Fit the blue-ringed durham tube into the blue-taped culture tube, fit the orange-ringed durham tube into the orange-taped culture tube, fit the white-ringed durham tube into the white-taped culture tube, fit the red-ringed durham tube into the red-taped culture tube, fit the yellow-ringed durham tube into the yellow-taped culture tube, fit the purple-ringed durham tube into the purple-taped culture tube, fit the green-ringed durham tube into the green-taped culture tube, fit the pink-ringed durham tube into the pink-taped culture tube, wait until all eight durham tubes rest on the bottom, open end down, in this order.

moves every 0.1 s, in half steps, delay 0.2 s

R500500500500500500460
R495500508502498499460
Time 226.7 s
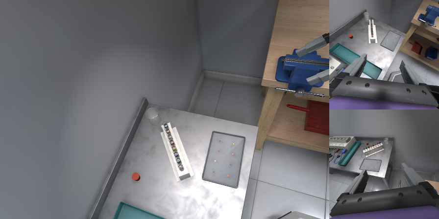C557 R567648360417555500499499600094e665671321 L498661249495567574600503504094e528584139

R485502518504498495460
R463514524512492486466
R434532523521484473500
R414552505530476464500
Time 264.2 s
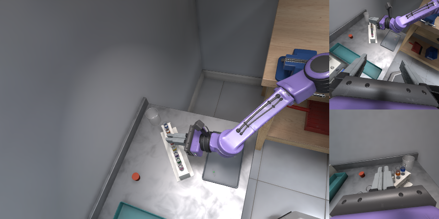C557 R460694333406522526527500596005e581651354 L498661249495567574600503505094e528584139

hold
hold
R500498500
hold
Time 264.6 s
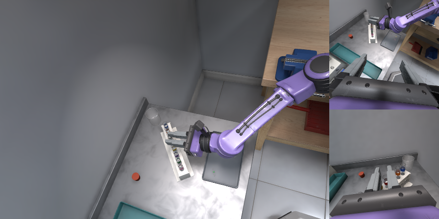C557 R460694333406522527528500596020e581651354 L498661249495567574600503505094e528584139

hold
hold
R505490501495500499500
R514480501485502495500
R532472502465510488500
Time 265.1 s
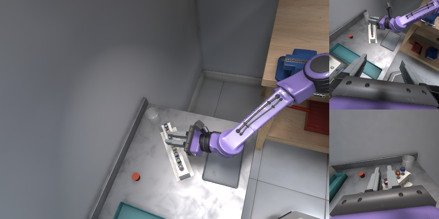C557 R460693333406522527528500596020e581651354 L498661249495567574600503505094e528584139

R552474501442516481500
R569482503427526476500
R578492502418532472500
R583502502419540469500
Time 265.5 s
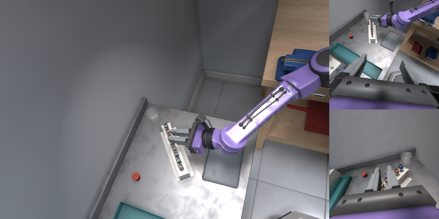C557 R464690334409532526532515593020e585647357 L498661249495567574600502504094e528584139

R583508502419546467500
R584514501421552466500
R586518500426556465500
R587522502431560462500
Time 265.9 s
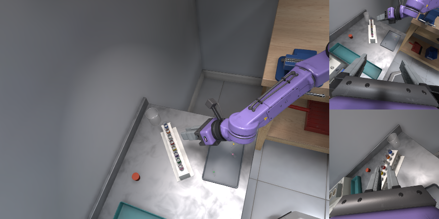C557 R478689334422558523556548568020e594641361 L498661249495567574600503504094e528584139

R587526502435564462500
R586530504441570460500
R585534503445574458500e513506502
R585540503451576457500e507508500
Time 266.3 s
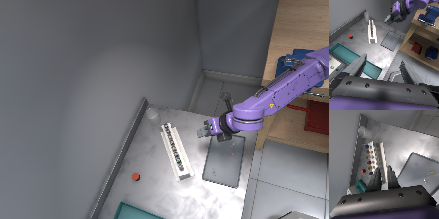C557 R493693334443581517582553522020e599639362 L498661249495567574600503504094e528584139

R585546503457578456500
R584554504465580453500
R579562504471578455500
R569572503478568459500
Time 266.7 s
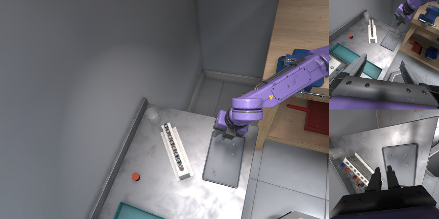C557 R507699335470595509590531469020e601640362 L498661249495567574600503505094e528584139

R553574503487554466500
R535562500494534478500
R518544499
R508526498
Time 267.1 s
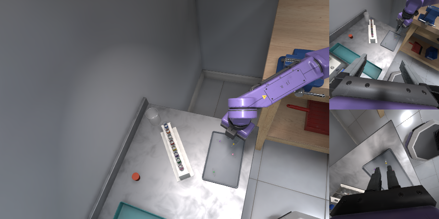C557 R519711335495600501573504432020e600642362 L498661249495567574600503505094e528584139

R503512501
hold
hold
R500500500
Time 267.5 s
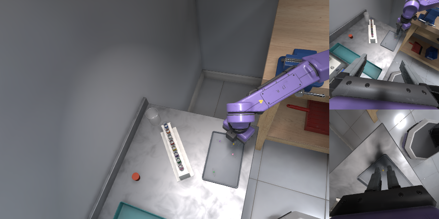C557 R522716335500600500568500427020e599644361 L498661249495567574600503505094e528584139

hold
R500504500500500500496
R497510502
R495518503
R496524505
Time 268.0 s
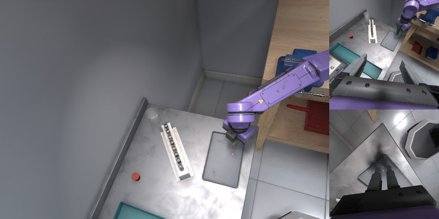C557 R521717335500600500568500427016e599644361 L498661249495567574600503505094e528584139

R498524504
R498522501
R500514500
R500508500
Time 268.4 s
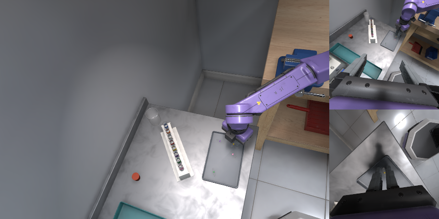C557 R521720336500600500568500427016e598645361 L498661249495567574600503505094e528584139

hold
hold
hold
R500500500498500501490
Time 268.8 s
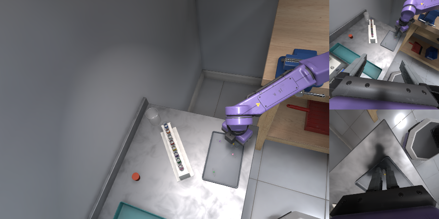C557 R521722336500600500568500427016e598646361 L498661249495567574600503505094e528584139

hold
hold
hold
R500492500
R497476499500498500497
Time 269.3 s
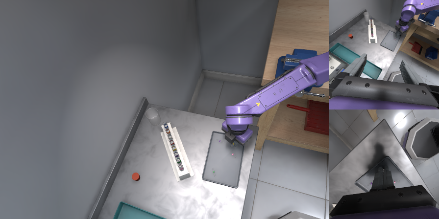C557 R521722336500600500568500427005e598646361 L498661249495567574600503505094e528584139

R487452498503488505500
R471426494506470518500
R453414491513450530506
R438412490518434538500
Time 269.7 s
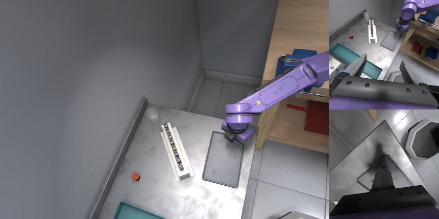C557 R520719336499600500569501428004e598644361 L498661249495567574600503505094e528584139

R428420489526426543500
R423430488531422544500e505494501
R420438487538422545500
R418444488544424543500
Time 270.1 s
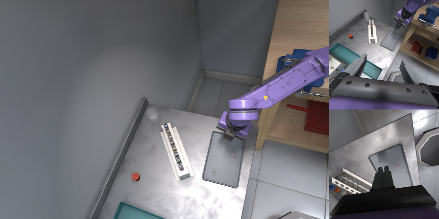C557 R511704335478597506588522457005e600640362 L498661249495567574600503504094e528584139

R417450486551426542500
R417456486557428541500
R417460486561432540500
R417466486567436539500
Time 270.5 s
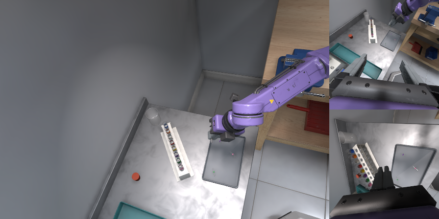C557 R497694333451586513587549508005e599640362 L498661249495567574600503505094e528584139

R417470486572442539500
R417474486576446538500
R420480487580452536500
R422488486583458534500
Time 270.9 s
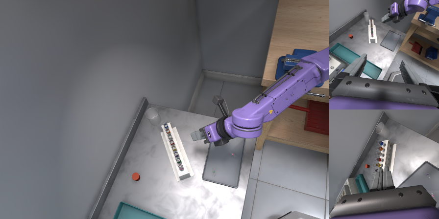C557 R482688331427566519562552559005e595640361 L498661249495567574600503505094e528584139

R427498487582466532500
R437508489575472528500e456538477
R454516490558480523500
R473522493537488515500
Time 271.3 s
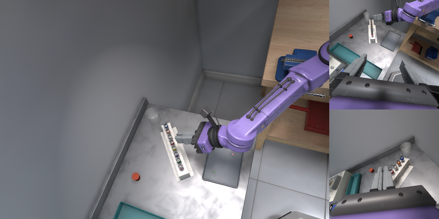C557 R468685329411539523534524591005e587643358 L498661249495567574600503505094e528584139

R486520497520496509500
hold
R498506501503500501500
hold
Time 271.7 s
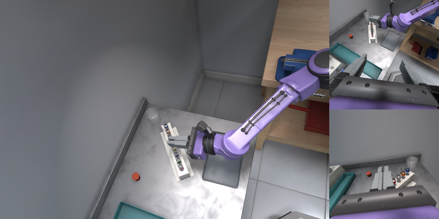C557 R462688327406523523524501597005e582648356 L498661249495567574600503505094e528584140

hold
hold
R500506500
R500512500
R500518500
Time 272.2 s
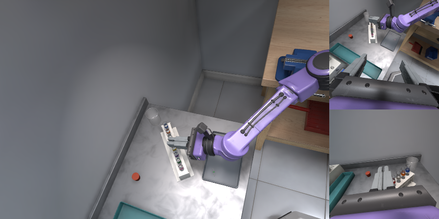C557 R462688327405523523524500597005e582649355 L498661249495567574600503505094e528584139

R500522500
R502522499
R502518499
R500510500
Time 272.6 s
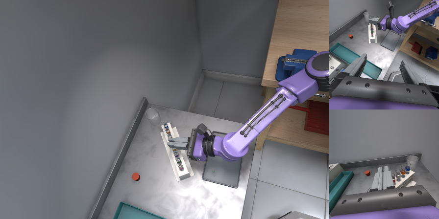C557 R462691327405523523524500597005e582650355 L498661249495567574600503505094e528584139

R500504500
hold
hold
R500500500500500500515
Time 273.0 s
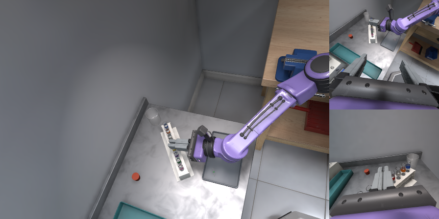C557 R462693327405523523524500597005e581651354 L498661249495567574600503505094e528584139

hold
hold
hold
hold
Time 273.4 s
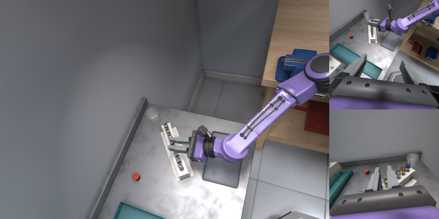C557 R462693327405523523524500597020e581651354 L498661249495567574600503505094e528584139

hold
hold
hold
R505488501498500497500
R512478504497500490500
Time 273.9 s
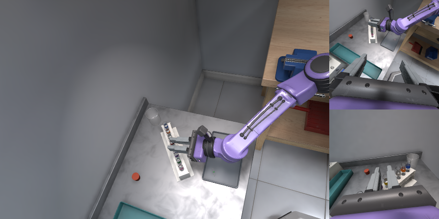C557 R462693327405523523524500597020e581651354 L498661249495567574600503505094e528584139

R533472513488502472500
R556476520480504451500
R576488527472506433500
R591504527470508422500
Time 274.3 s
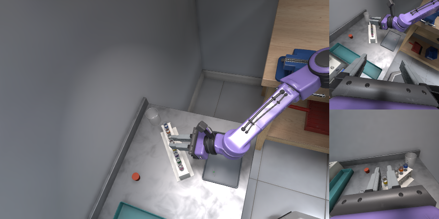C557 R465690329408532523525502597020e583648356 L498661249495567574600502504094e528584139

R595520527467508417500
R597532526469508416500
R597544526469510416500e503472501
R597556526471512417500e488486496
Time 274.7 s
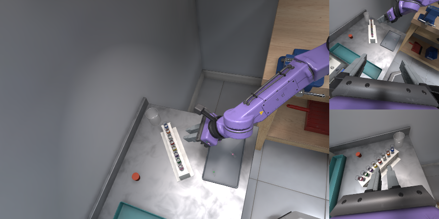C557 R480691334432571518532506595020e590635360 L498661249495567574600503504094e528584139

R593568526472512419500
R584578524477512423500
R567584518482510439500
R549584512488508453500
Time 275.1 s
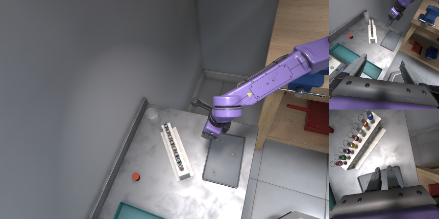C557 R496701338474596507541505591020e590631360 L498661249495567574600503505094e528584139

R528568509494504474500
R516548504
R505524501
hold
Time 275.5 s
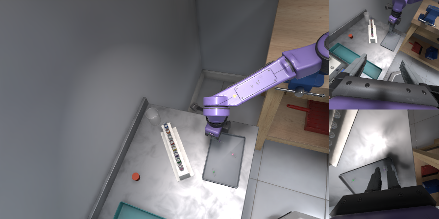C557 R504714341499600500545500589020e583634358 L498661249495567574600503505094e528584139

hold
hold
R499508498
R500516496
R499522494
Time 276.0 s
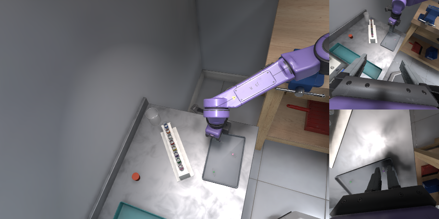C557 R504717341500600500545500589020e582635357 L498661249495567574600503505094e528584139

R499524494
R498522497
R499518498
R500512500
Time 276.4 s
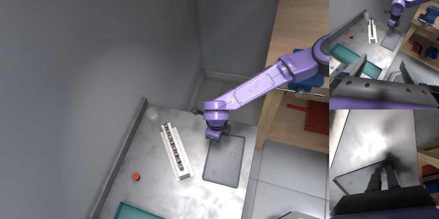C557 R504720340500600500545500589020e581636357 L498661249495567574600503505094e528584139

hold
hold
hold
R500500500500500500486
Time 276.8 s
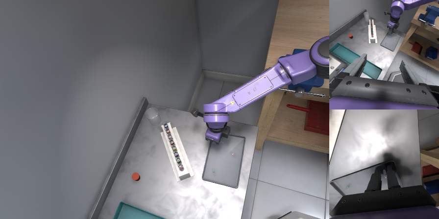C557 R504722340500600500545500589020e581637356 L498661249495567574600503505094e528584139

hold
hold
hold
R500496500500500500497
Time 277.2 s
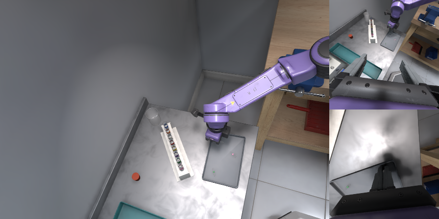C557 R504722340500600500545500589005e581637356 L498661249495567574600503505094e528584139

R500484500
R496468498501500502500
R484438493507500512506
R470410488513500525500
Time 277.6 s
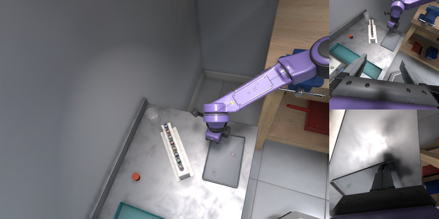C557 R504722340500600500545500589004e581637357 L498661249495567574600503505094e528584139

R452396478520500542500
R436394471527500556500
R423402464533498567500e515484505
R415412462536498572500e500496500
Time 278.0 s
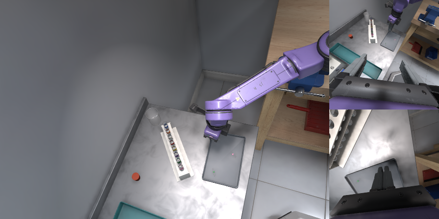C557 R499709338487599506545500589005e584632358 L498661249495567574600503504094e528584139

R408424459536498576500
R406434456538498580500
R406448456538498582500
R408460455539498581500
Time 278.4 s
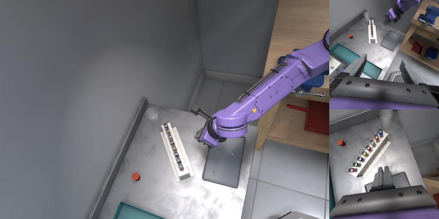C557 R485693332450583526545499589005e585630358 L498660249495567574600503505094e528584139

R418482460535498575500
R433498466531498563500
R455514476519498544500
R477522486511498526500
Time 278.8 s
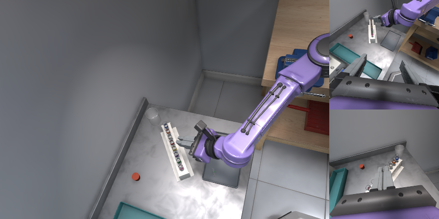C557 R470685325420544540544500590005e575634354 L498661249495567574600503505094e528584140

R491518493
hold
R500504500
hold
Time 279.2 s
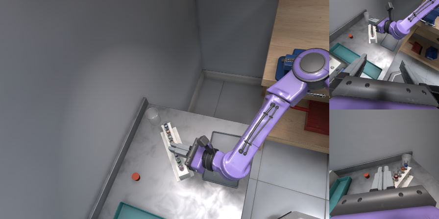C557 R464688322412523542543501590005e569639349 L498661249495567574600503505094e528584140

hold
hold
R501506502
R500512500503502501500
R500520500
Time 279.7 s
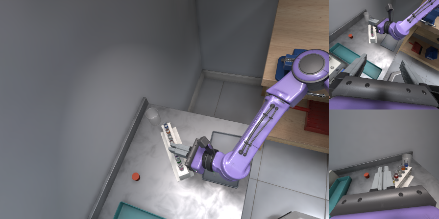C557 R464688322412523542543501590005e569640349 L498661249495567574600503505094e528584139

R500524500
R500522500500500500500
R500520500
hold
